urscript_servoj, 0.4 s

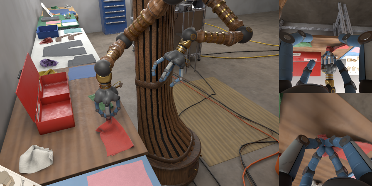R joints 15 -51 68 119 46 -93 -13, -139 -590 923, 0 0 -100, 56 -83 0, 6, tips 0 -15 176, 11 -3 174, -1 11 174, -12 1 174. L joints -8 53 -105 125 48 -66 -39, 57 -294 1049, -36 -45 -82, 91 1 -41, 100, tips 0 60 179, 60 0 179, 0 -59 179, -60 0 179. Torso joints 532. Base. Camera 443 -1317 1599, -41 76 -51, 89 45 -3
servoj([0.2671, -0.8889, 1.1821, 2.0761, 0.7976, -1.6156, -0.2340]) # right
rq_move(247) # right
set_thumb([0.000, -0.015, 0.176]) # right
set_index([0.011, -0.003, 0.174]) # right
set_middle([-0.001, 0.011, 0.174]) # right
set_ring([-0.012, 0.001, 0.174]) # right
servoj([-0.1381, 0.9165, -1.8250, 2.1814, 0.8303, -1.1459, -0.6786]) # left
rq_move(125) # left
set_thumb([0.000, 0.060, 0.179]) # left
set_index([0.060, 0.000, 0.179]) # left
set_middle([0.000, -0.059, 0.179]) # left
set_ring([-0.060, 0.000, 0.179]) # left
set_torso([0.532])
set_base([0.000, 0.000, 0.0000])

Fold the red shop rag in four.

servoj([0.2627, -0.9702, 1.1100, 2.0879, 0.8343, -1.5263, -0.0297]) # right
rq_move(255) # right
set_thumb([0.000, -0.008, 0.172]) # right
set_index([0.003, 0.000, 0.169]) # right
set_middle([0.000, 0.002, 0.169]) # right
set_ring([-0.004, 0.000, 0.170]) # right
set_middle([0.000, -0.060, 0.179]) # left
set_base([0.000, 0.000, 0.0001])
